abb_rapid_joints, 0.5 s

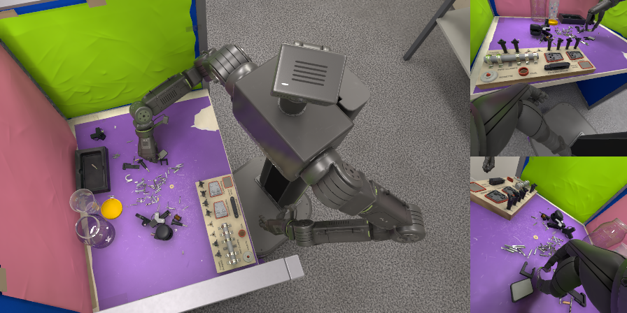R joints -19 35 7 101 71 -68 -59, 337 -309 44, -9 7 -99, 61 79 0, 12, tips 13 21 104, 13 54 105, 5 37 57, -9 34 51, -18 34 46. L joints -48 41 -17 126 45 -42 19, 120 127 41, -48 -49 -73, -88 30 38, 81, tips 13 10 103, 18 -89 104, 3 -90 105, -11 -90 102, -24 -88 86. Torso joints 806. Base. Camera 457 249 1385, -25 -26 -93, -79 61 4
T_ROB_R: MoveAbsJ [-19.1,35.0,7.5,100.9,70.6,-67.8,-58.6], vmax, fine, tool0;
T_ROB_R: g_MoveTo 12.0;
T_ROB_R: Set_thumb [12.8,20.7,104.4];
T_ROB_R: Set_index [13.3,54.0,105.2];
T_ROB_R: Set_middle [5.4,36.5,57.1];
T_ROB_R: Set_ring [-8.7,34.5,50.9];
T_ROB_R: Set_little [-18.1,33.5,46.1];
T_ROB_L: MoveAbsJ [-48.0,41.3,-17.4,126.0,45.2,-42.2,19.1], vmax, fine, tool0;
T_ROB_L: g_MoveTo 80.6;
T_ROB_L: Set_thumb [12.7,10.4,103.3];
T_ROB_L: Set_index [17.7,-89.0,104.3];
T_ROB_L: Set_middle [3.3,-89.5,105.2];
T_ROB_L: Set_ring [-10.5,-90.1,102.1];
T_ROB_L: Set_little [-23.7,-87.9,85.7];
Set_torso [806.4];
Set_base [0.0,0.0,0.0];

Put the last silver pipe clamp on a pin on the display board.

T_ROB_R: MoveAbsJ [-20.3,30.9,6.5,107.4,65.0,-61.8,-56.7], vmax, fine, tool0;
T_ROB_R: g_MoveTo 0.0;
T_ROB_R: Set_thumb [13.1,26.5,103.2];
T_ROB_R: Set_index [13.9,48.5,103.8];
T_ROB_R: Set_middle [5.4,36.5,56.9];
T_ROB_R: Set_ring [-8.9,34.7,50.8];
T_ROB_R: Set_little [-17.8,33.6,46.0];
T_ROB_L: MoveAbsJ [-48.0,41.4,-17.4,125.9,45.3,-42.2,19.0], vmax, fine, tool0;
Set_base [-0.2,-0.1,0.0];
